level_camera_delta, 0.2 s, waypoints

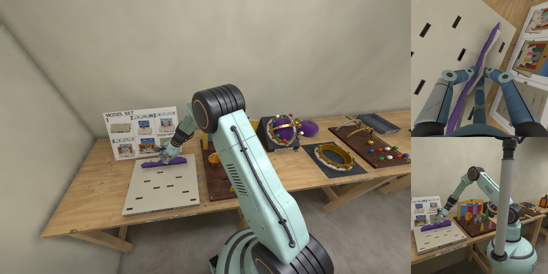R -238 642 466, -56 82 -10, -16 1 99, 0, tips 0 -11 146, 4 4 145, -6 4 145. Base. Camera 700, 0 70 71, 100 0 0

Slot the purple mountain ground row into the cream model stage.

R500500500500500500503t500511494i487492491m513493491 B500500500
